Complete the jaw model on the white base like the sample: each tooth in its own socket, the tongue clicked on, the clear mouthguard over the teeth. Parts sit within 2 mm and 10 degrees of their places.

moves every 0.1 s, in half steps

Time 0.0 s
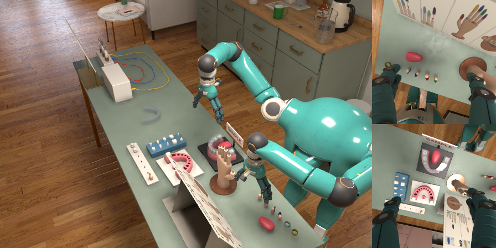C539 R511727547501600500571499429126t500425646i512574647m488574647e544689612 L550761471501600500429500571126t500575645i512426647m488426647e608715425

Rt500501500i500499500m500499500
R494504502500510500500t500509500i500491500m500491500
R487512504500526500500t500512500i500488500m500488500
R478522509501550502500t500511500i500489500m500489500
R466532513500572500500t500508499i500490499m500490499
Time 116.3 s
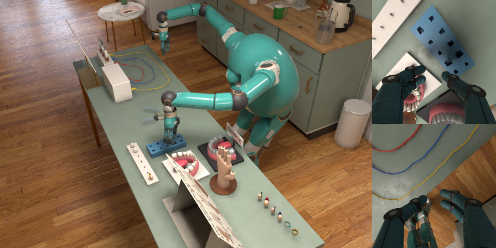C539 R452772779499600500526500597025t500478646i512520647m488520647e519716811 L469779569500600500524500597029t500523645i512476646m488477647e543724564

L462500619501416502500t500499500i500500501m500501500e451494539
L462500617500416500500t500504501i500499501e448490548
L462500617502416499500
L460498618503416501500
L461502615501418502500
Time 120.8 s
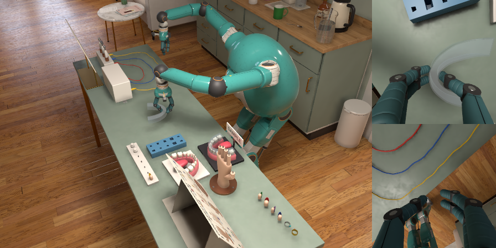C539 R452772779499600500526500597025t500478646i512520647m488520647e519716812 L459776618499600500401499486014t500516645i512485647m488485647e524719585

L555500390499486498500e569492415
L556502388499484498500
L555500390500484500500
L555498388500484500500
L555500388499484498500
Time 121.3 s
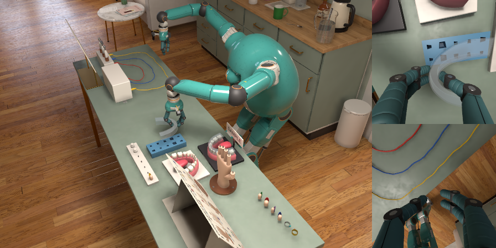C539 R452772779499600500526500597025t500478646i512520647m488520647e519716812 L475776588499600500404499472014t500516645i512485647m488485647e543718565

L555500388499484498500
L555500390500484500500
L555500390500484500500
L552500393500486500500e562494472
L547500403500486500500e555492480
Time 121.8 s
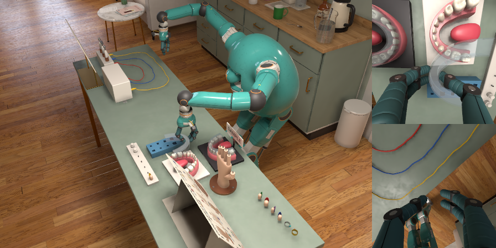C539 R452772779499600500526500597025t500478646i512520647m488520647e519716812 L489776559499600500409499459014t500516645i512485647m488485647e562718554

L542502415500488500500
L535508432499490498500
L527510447499492498500
L515510468
L507512483498498501500
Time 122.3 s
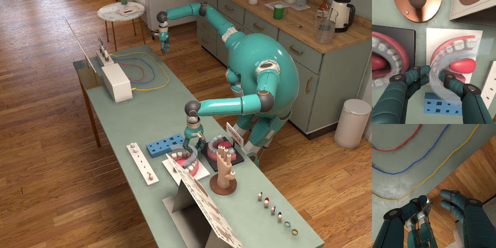C539 R452772779499600500526500597025t500478646i512520647m488520647e519715811 L497778544500600500412500452014t500516645i512485647m488485647e570718552

L504508492
L501502497
hold
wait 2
L498502501500498500500
L497506499
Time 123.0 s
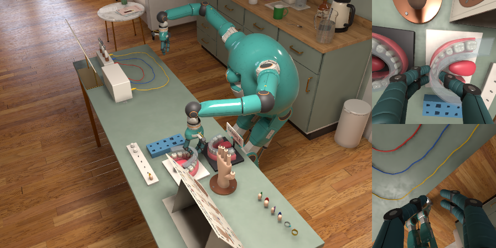C539 R452772779499600500526500597025t500478646i512520647m488520647e519715811 L497779544500600499413500451014t500516645i512485647m488485647e571718552

L497510499500498500500
L497510499500498500500
L498510501
L500510500
L500512500
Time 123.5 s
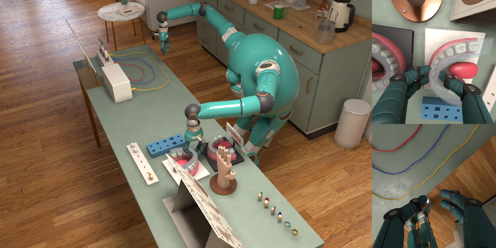C539 R452772779499600500526500597025t500478646i512520647m488520647e519715811 L496782543500600499413500450014t500516645i512485647m488485647e570719552

L500512500
L498510501
L500510500
L500510500
L500510500
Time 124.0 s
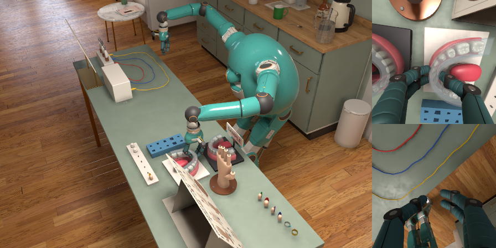C539 R452772779499600500526500597025t500478646i512520647m488520647e519715811 L496785543500600499413500450014t500516645i512485647m488485647e570720551

L500510500
L500510500
L500508500
hold
L500500500
hold
L500500500
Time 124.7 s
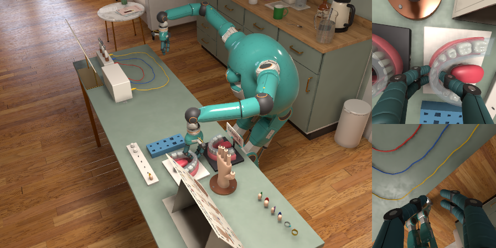C539 R452772779499600500526500597025t500478646i512520647m488520647e519715811 L496786543500600499413500450014t500516645i512485647m488485647e570721551

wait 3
L502498499
hold
Li500506498
L500502500502500499500
hold
